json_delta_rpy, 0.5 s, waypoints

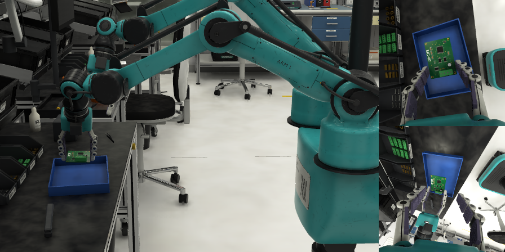R 715 -217 200, 17 42 -89, -98 0 -18, 81. L 748 -95 91, 9 -40 -91, -99 -11 -5, 69. Camera 450 1468 643, -2 -96 -29, -100 2 0

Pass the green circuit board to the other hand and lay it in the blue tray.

{"right": {"position": {"x": -12.3, "y": -20.5, "z": 10.8}, "rotation": {"roll": 0.0, "pitch": 0.2, "yaw": 0.1}}, "left": {"position": {"x": -0.2, "y": 0.1, "z": -57.7}, "rotation": {"roll": 0.5, "pitch": 2.9, "yaw": 2.7}, "grip": 0.48}}
